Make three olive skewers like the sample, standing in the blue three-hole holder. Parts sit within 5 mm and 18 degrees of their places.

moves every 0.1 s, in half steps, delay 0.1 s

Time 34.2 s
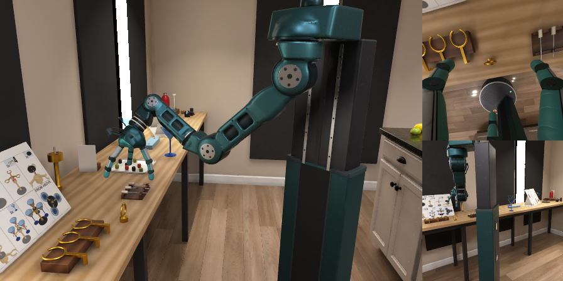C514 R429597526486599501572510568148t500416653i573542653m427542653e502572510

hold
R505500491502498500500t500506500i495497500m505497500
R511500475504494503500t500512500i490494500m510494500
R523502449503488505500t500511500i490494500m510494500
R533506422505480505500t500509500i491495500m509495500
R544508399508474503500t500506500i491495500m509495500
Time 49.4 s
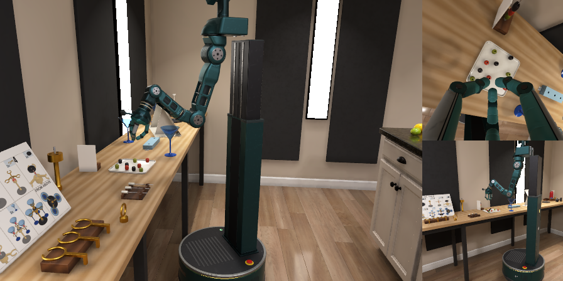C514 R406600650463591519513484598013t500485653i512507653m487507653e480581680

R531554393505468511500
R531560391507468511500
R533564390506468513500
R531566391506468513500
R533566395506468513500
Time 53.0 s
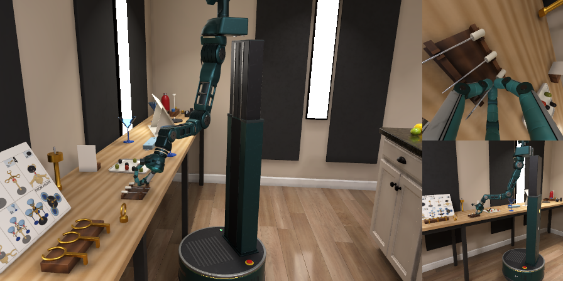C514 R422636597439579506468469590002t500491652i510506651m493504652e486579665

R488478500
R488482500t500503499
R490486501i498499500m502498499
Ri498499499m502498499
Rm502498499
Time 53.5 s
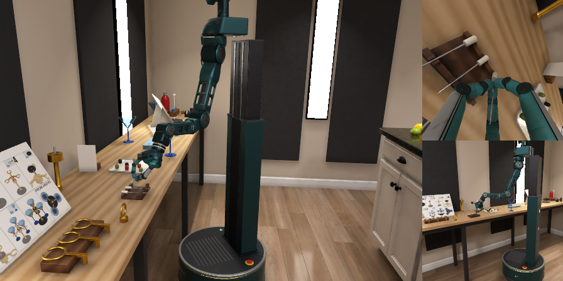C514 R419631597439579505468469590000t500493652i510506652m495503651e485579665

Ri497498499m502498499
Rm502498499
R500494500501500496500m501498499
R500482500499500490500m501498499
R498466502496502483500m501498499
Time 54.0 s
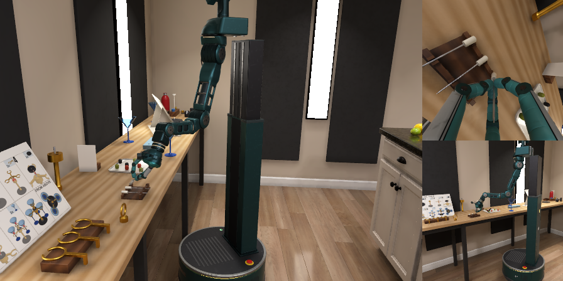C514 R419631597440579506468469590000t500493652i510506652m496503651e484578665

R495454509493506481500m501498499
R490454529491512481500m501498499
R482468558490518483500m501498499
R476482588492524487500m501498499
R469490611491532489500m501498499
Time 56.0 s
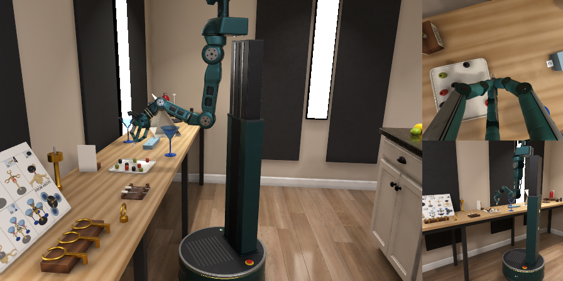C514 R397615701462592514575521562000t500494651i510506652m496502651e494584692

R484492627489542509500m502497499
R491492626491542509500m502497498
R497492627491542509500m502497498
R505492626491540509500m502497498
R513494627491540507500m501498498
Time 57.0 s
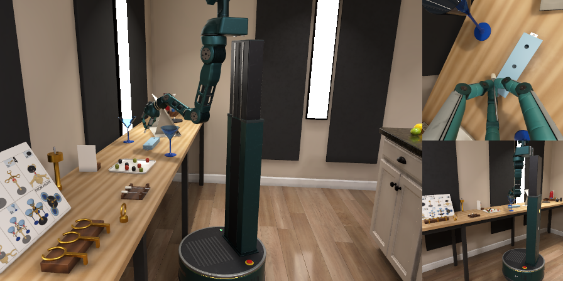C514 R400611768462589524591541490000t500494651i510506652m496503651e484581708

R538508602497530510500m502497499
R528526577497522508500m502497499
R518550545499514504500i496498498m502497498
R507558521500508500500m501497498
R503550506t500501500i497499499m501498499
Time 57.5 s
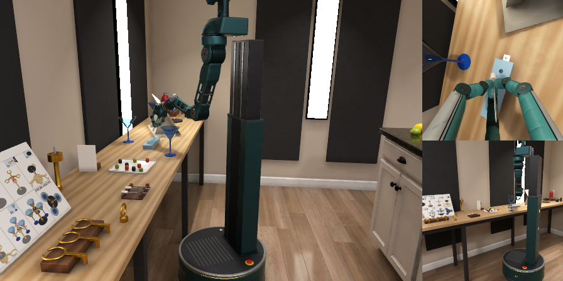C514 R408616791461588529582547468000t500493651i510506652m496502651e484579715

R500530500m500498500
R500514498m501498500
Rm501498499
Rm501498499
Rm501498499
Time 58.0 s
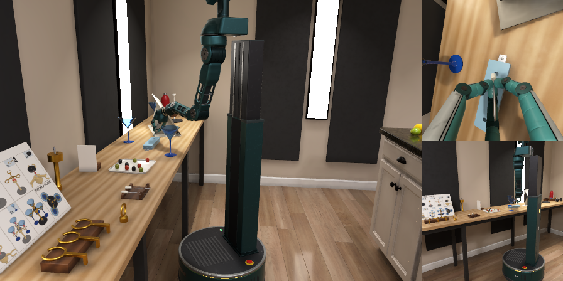C514 R409624792462588530582547467000t500493652i510506652m496503652e484579715

Rm501498499
Rm501498499
Rm501498499
Rm501498499
R502504500500500502500m501498499
R505512505501502504500m501498499
R505516505501504504500m501498499
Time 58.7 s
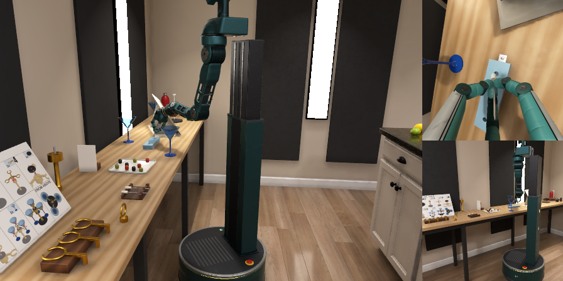C514 R409624792462587530582547467000t500493652i510506652m496503651e484579715

R504514503m501498499
R502512500m501498499
R502512498m501498499
R502508498498500498500m501498499
R500504498497500495500m501498499
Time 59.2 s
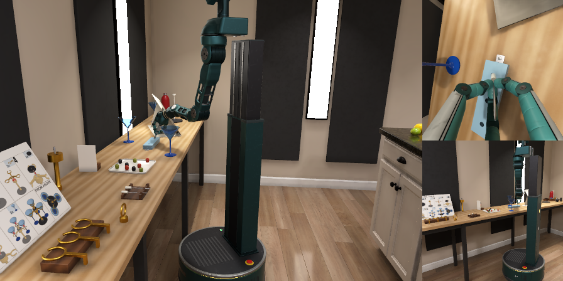C514 R410627792461587531580549466000t500493652i510506652m496503651e485579715

R494500503492500487500i497498498m501498499
R487500508483500475500m501498499
R482496514478500467500m501498499
R482498514477500464500m501498499
R480500513476500466500t500502499m501498499
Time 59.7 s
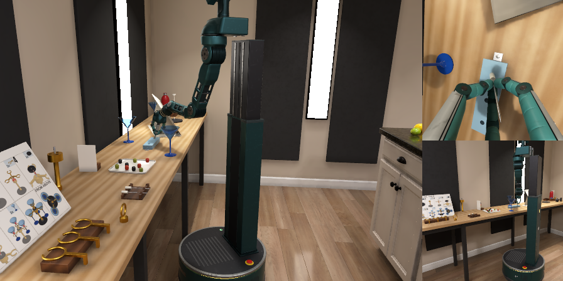C514 R408628794478596519588528461000t500493652i510506652m496503651e475572725

R482504512478500469500m501498499
R484506510483500473500m500498499
R489508507489500480500m501498499
R493506505493500489500i496498498m501497499
Ri497498498m501498499
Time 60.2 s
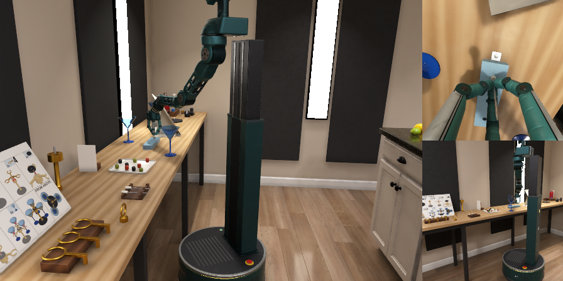C514 R404630796501600503591500458000t500493652i510506652m496503651e462558738

Rm501498499
Rm501498499
Ri497498499m501498500
Rt500501500i499499500m500499500
Rt500499500i499500500
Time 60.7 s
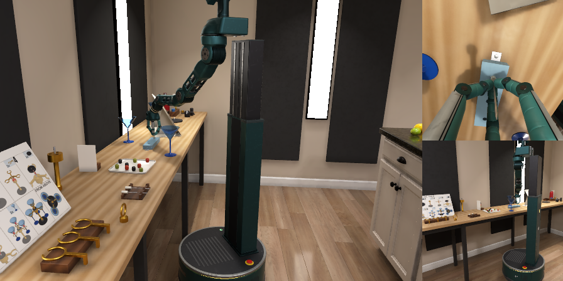C514 R404630796502600503591500458000t500493652i510506652m496503651e461558738

Ri501500500m499500500
Rt500498500i501501500m498501500
Rt500498500i502501500m497501500
Rt500497500i503502500m497502500
Rt500495500m495503500
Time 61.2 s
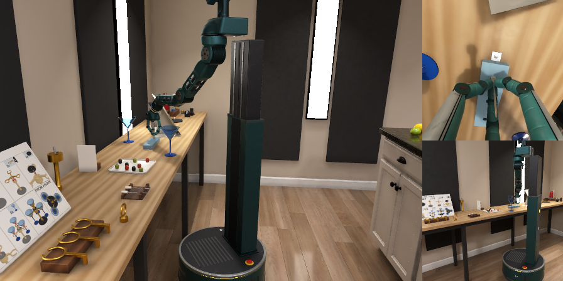C514 R404630796502600503591500458003t500491652i511507652m494503652e461558738

Ri501501500m495503500
Ri499500500m496503501
Rt500498500
R500492500m498501501
R500478498504500499500
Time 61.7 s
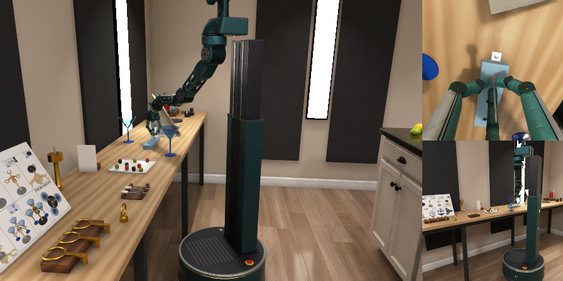C514 R404630796502600503591500458012t500486652i513508652m488507652e461558738

R500452498510500499500
R501424496516500498500
R501404494521500497500
R501400490523498497500
R502420472520492499500
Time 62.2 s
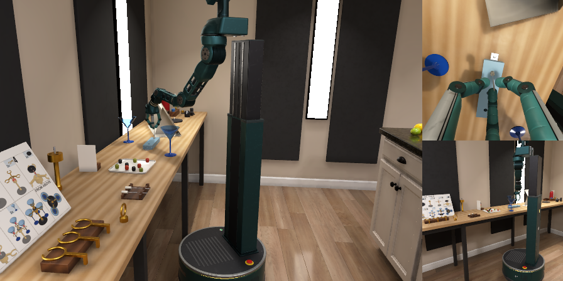C514 R404615796503599514591503459013t500485652i513507652m487507652e464564732

R506452444514484500500
R508482414510474501500
R509500390506466501500
R511510376504460501500
R512512372504458501500
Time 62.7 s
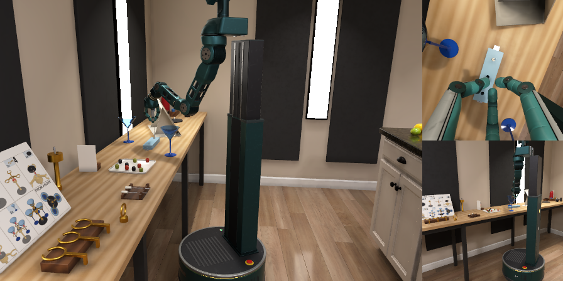C514 R406604779498596526597508476013t500485652i513507652m487507652e470573719

R510512372502458500500
R505512374502458500500
R499508373502458502500
R492502370501458506500
R494504366501458506500
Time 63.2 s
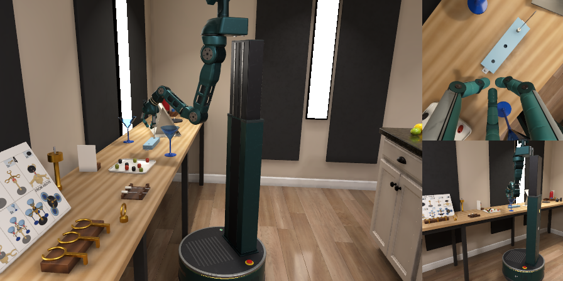C514 R407606746487595527599510514013t500485652i513507652m487507652e483582702

R508518366503458505500
R522528368506458503500
R531526377509458505500
R529520381509458507500
R523518380509456507500
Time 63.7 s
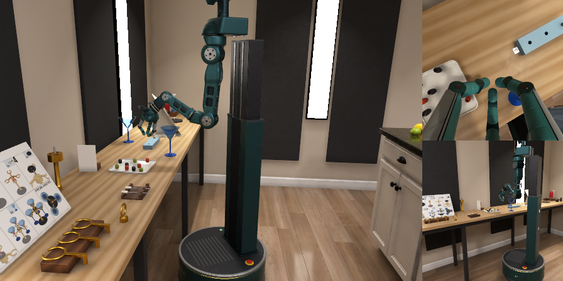C514 R409610711473593525586511550013t500485652i513507652m487507652e499584691

R515518377509456507500
R511520374507456507500
R511520374507456505500
R511520374508456503500
R511520376510458503500
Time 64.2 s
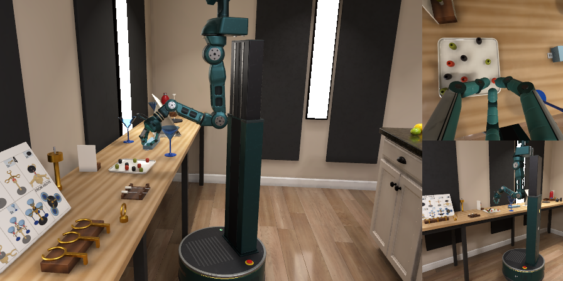C514 R413615679458589520559510580013t500485652i513507652m487507652e510584693

R509520374512460504500
R510522372512460504500
R510522372514460502500
R510524372516462502500
R510524372516462502500
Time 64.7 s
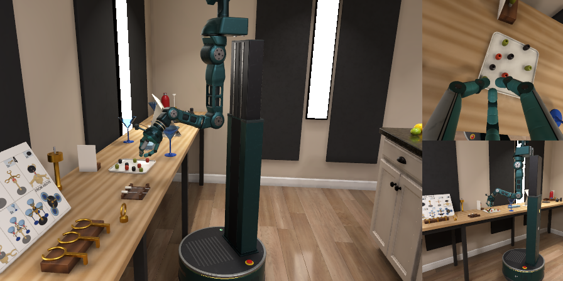C514 R416620646449585513526500597013t500485652i513507652m487507652e503584692

R510524372518462504500
R509524374518462504500
R512524372518464504500
R511522374518464502500
R512520381516466502500
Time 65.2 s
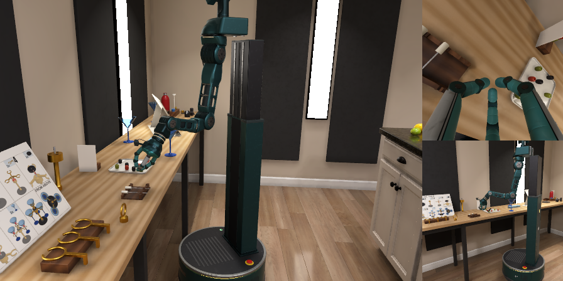C514 R418627612442581510493483598013t500485652i513507652m487507652e490582676

R511518394514470502500
R510514417512476502500
R504510442508482501500
R502506468504490501500
R500502488502496500500
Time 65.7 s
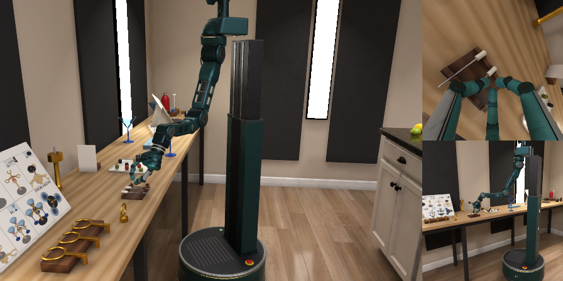C514 R420631587439579506470470591013t500485652i513507652m487507652e483575657

hold
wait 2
R500500500
hold
hold
R502510500
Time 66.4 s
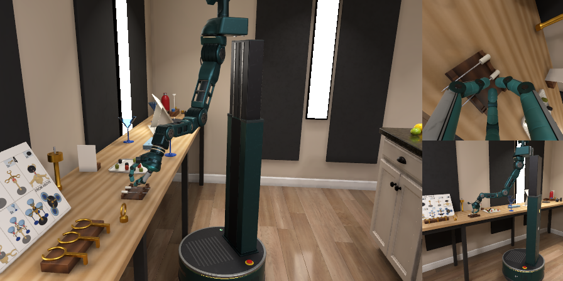C514 R420631585438579506469469590013t500485652i513507652m487507652e482574655

R502520500
R502526500
R502526498
R502524500
R500518500
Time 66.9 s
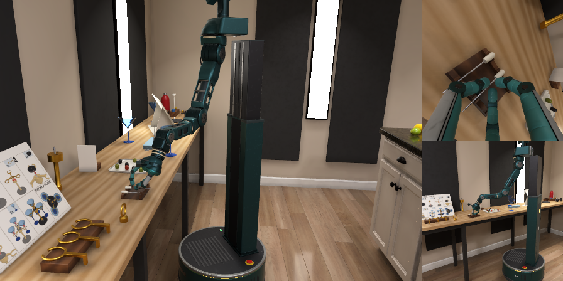C514 R421636585438579506469469590013t500485652i513507652m487507652e482574655

R500510500
R500504500
hold
Rt500502500i501500500m502499500
R500502502500500498500t500504500m504498500
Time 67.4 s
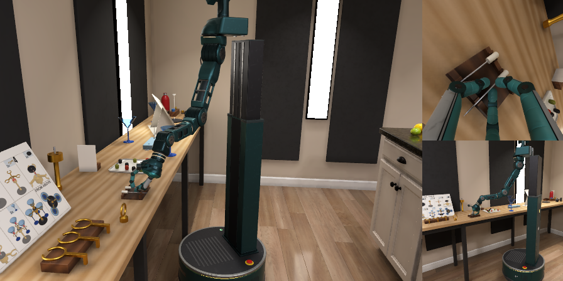C514 R421638585438578506469469590013t500485652i513507652m488507652e481573654

hold
R500502500t500504501m504497500
Rt500504501m505497500
Rt500504500
Rt500505499m500500499
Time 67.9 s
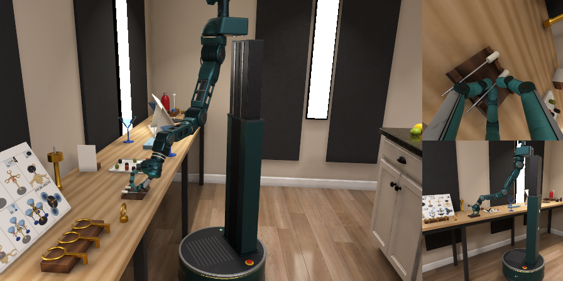C514 R421639585439579506469469590007t500490653i514508652m492505653e481574654

Rt500503498i496497498m505497497
Rt500504497i494496497m507496495
R502496500t500503498
R504490501
R502484500m506497497
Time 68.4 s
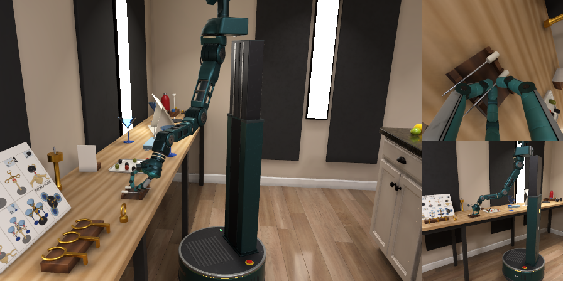C514 R421638585439579506469469590005t500492652i514508652m493504652e482574654

R498480500
R492476501i499500500m503498499
R490476501m501499499
R488480500
R488484500i498499499
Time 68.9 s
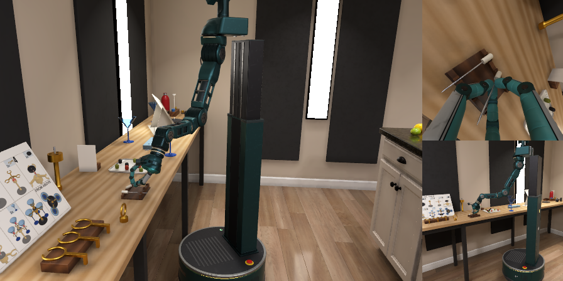C514 R420633585439579506469469590000t500494652i512507651m496503651e481574655

R492490501m501499500
hold
hold
R500500500i498498499
R500498500i498498499
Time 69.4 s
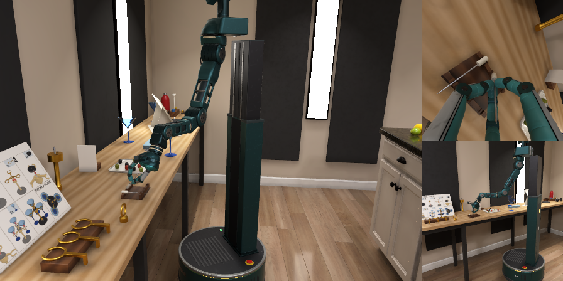C514 R418631585439579506468469590000t500494651i511507651m496502651e481574655

R500488500499500494500i498498499
R498474500498500486500i498498499
R497458506494504483500i498498499
R498450518492508483500i498498499
R495458548492514483500i498498499
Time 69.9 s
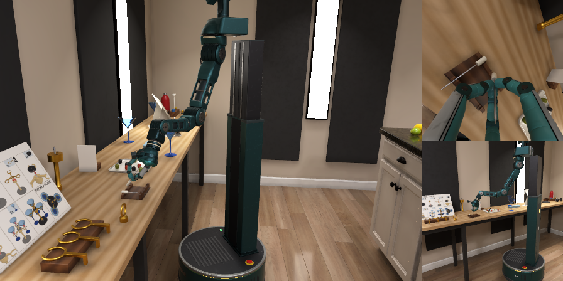C514 R418626586445584504467474591000t500494651i511506651m496502651e479573655

R493472580494520485500i498498499
R489482606495526491500t500502499i497498499
R490486620495530495500i497497498m501499499
R488488628494534499500t500503499i497497498m502499499
R490488630494534501500i497497498
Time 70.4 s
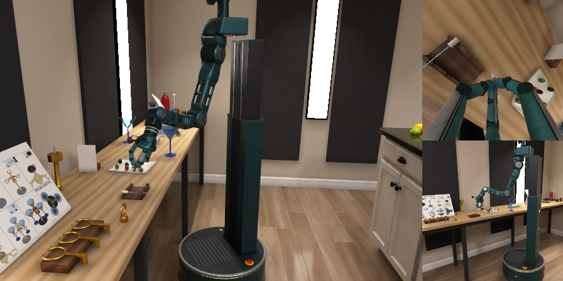C514 R417619607456589508483483597000t500494651i511506651m496502651e482579668

R490488630494536503500i497497498
R490488628493536505500i497497498
R490490628493536507500i497497498m504498498
R490490628493536507500i497497499
R488490628493538505500i497497498
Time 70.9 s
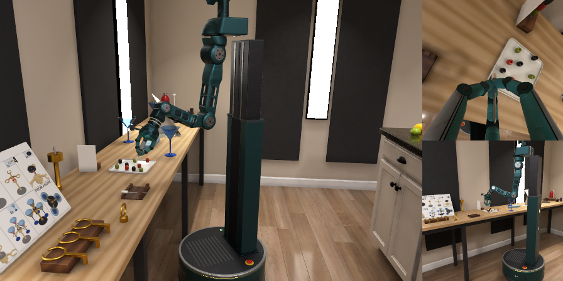C514 R415615642457589514514491599000t500495652i511506651m496502651e494584686

R488490628495538505500i497497498
R488492628495538505500i497497498
R488494628497538506500i497497498
R488494628497540504500i497497498
R489494626498542502500i497497498
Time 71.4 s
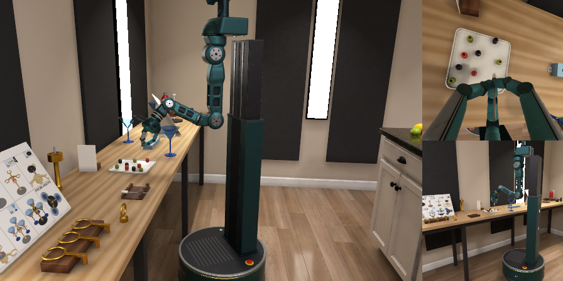C514 R413613675459588523547498588000t500494652i511506651m496502651e505584692

R487494625498544502500i497497499
R483492625496544501500i497497499
R475488624492544501500i497497498
R465482620489544505500i497497498
R462480628491542509500i497497498
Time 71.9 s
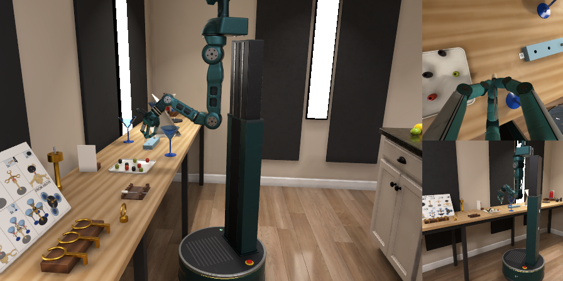C514 R410611709469590532577503564000t500494652i511506652m496502651e501584691

R467484635494538511500i498497498
R489502640497534510500i498497498
R511522637497530508500i498497498
R514522633499528510500i498497499
R507512628500526514500i498497499
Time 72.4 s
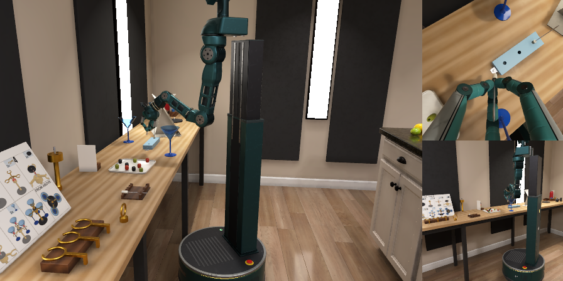C514 R406610744474590535593514535000t500494652i511506651m496502651e491583698

R498510615502522516500i498497499
R496520598500520514500i497497499
R495542566499514510500i497497499
R497558536499508504500i497497499
R498554512i497497498
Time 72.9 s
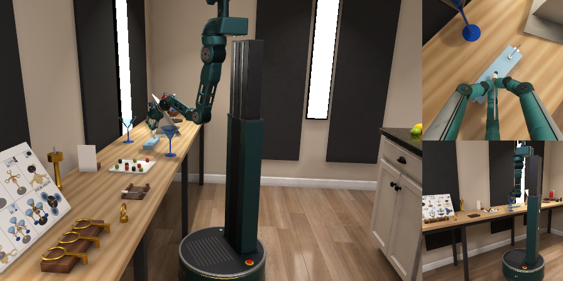C514 R406616771471587539595525516000t500494652i511506652m496502651e486582706

R500542502502502500500i497497498
R500524498t500502499i499498499m502499499
Ri499498499
Ri499498499
Ri498498499
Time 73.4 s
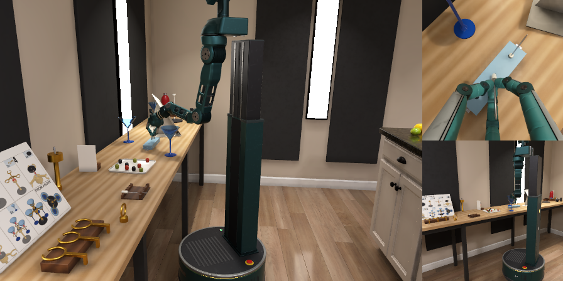C514 R406625773471587540596525515000t500494652i511506652m496502651e487582706

Ri498498499
R500500498i498498499
Ri498498499
Ri499498499
Ri499498499
R500504500506500503500i498498499
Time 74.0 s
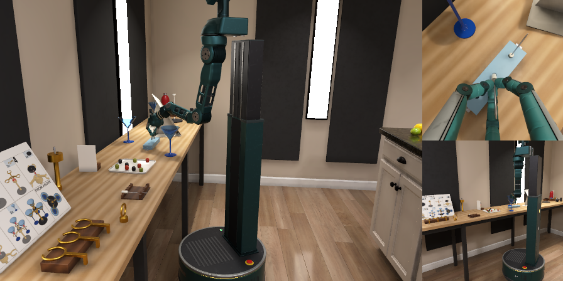C514 R406625773471587540596525515000t500494652i511507652m496502651e487582706

R502508500509502505500i498498499
R502512498508502503500i498498499
R502512498i498498499
R500512498i498498499
R500510498i498498499
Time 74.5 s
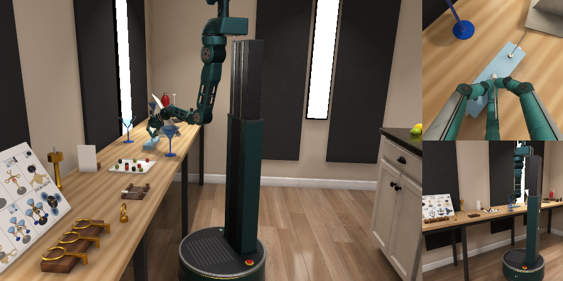C514 R407627773470584545595526515000t500494652i511507652m496502651e488582704

R500506498496500497500i498498499
R500502502493500495500i498498499
R495498507482500487500i498498499
R490498513470498480500i498498499
R487494520465500475500i499498499
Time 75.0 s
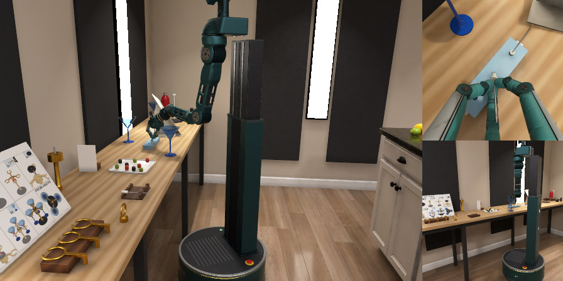C514 R406629773473588539596523513000t500494652i511507652m496502651e486581707

R487498520465500475500i498498499
R487500518469500476500t500503499i498497499m503498498
R488504514472500480500t500502499i498498499
R490506513480500485500t500503499i498497499
R495508509485500490500i498498499
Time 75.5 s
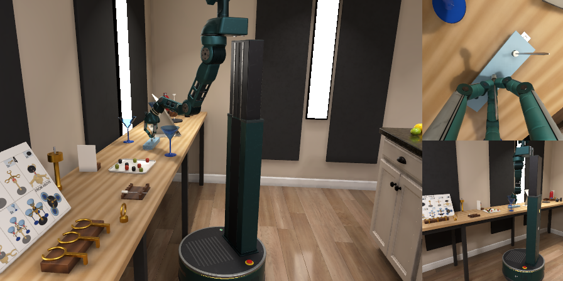C514 R404629777493599511599506509000t500494652i511506652m496502651e471571724

R497504504493500495500i498498499
Rt500502499i498498499
Ri498498499
Rt500503498i498498499
Rt500502499i499498499m502499499
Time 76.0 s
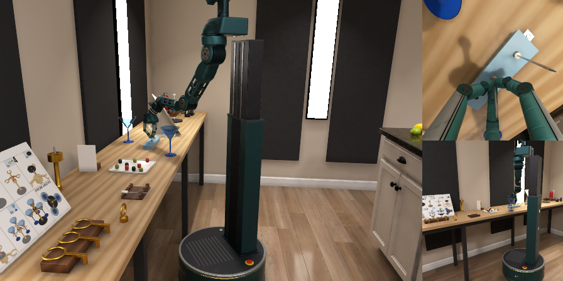C514 R403630778498600504600502509000t500494652i511507652m496502651e467567729

Rt500501500i500499500m501500500
Rt500499500i501500500m499500500
Rt500498500i501501500m499501500
R500500500t500497500i502501500m498501500
Rt500497500i502501500m497502500
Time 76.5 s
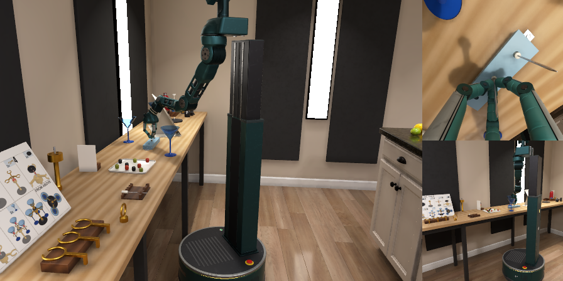C514 R403630778497600505600502509001t500493652i512507652m496502651e467567729

Rt500494500i504503500m494504500
Ri503502500m494504501
Rt500496500i501500500
Rt500498500i498499500m497502501
R500496500i497498500
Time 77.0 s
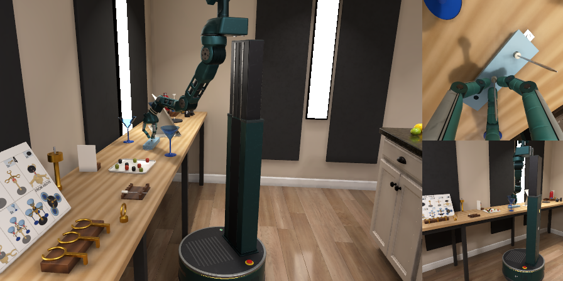C514 R403630778497600505600502509013t500486652i516509652m489506652e467567729

R500484500502500502500
R500466498505500505500
R502436498509500511500
R502408498512500516500
R505394497518498517500
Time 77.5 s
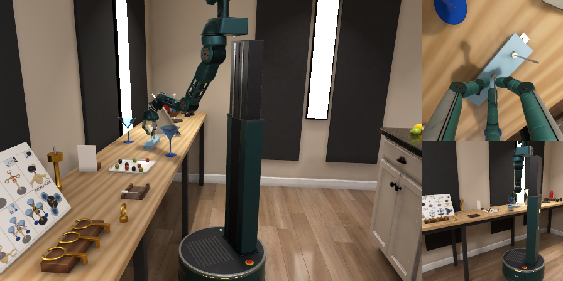C514 R403623778493599508599506509013t500485652i513507652m487507653e469570726

R506400487520494517500
R507436452512488512500
R508476416505480505500
R507504388504474499500
R507512376505470497500
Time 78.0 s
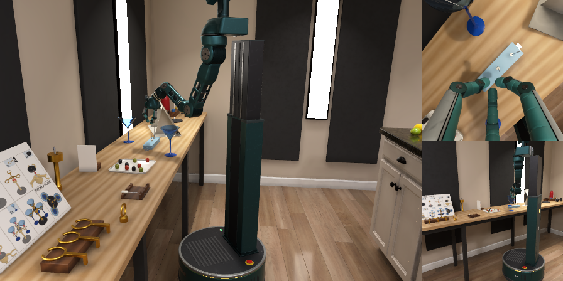C514 R404603769480596519597516519013t500485652i513507652m487507653e475576718

R502510369504468499500
R496508368504466499500
R496508366506464501500
R501512365508464503500
R514518367507466505500
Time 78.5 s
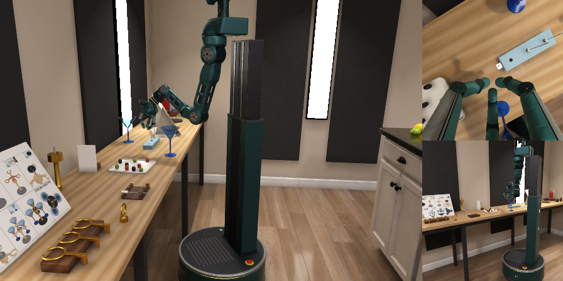C514 R404605735476595518587513547013t500485652i513507652m487507653e484582702

R528524371507468505500
R532522373509468505500
R527518375509466507500
R520516373509464507500
R516518373507464507500
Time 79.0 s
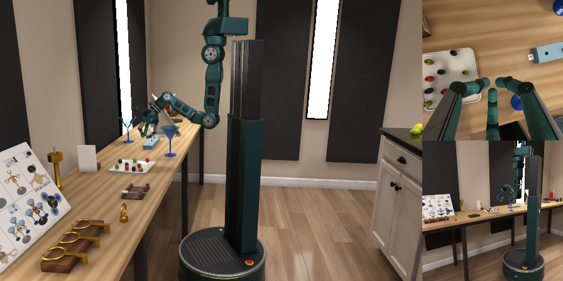C514 R409610701466592518568511572013t500485652i513507652m487507653e501584691

R512518372507464507500
R512518372507464505500
R512520370510464503500
R512522372512466504500
R512522372512466504500
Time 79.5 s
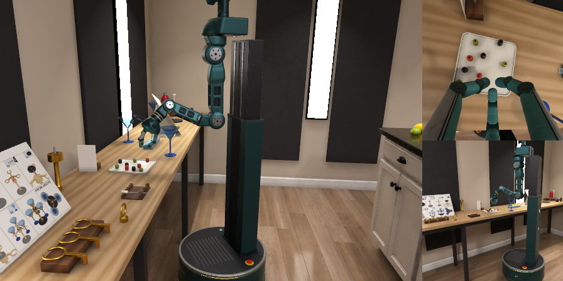C514 R412615667456589514541506591013t500485652i513507652m487507653e505584692

R512522370512468504500
R512524368512468504500
R512522368514468504500
R512522370516470504500
R510524370515470506500
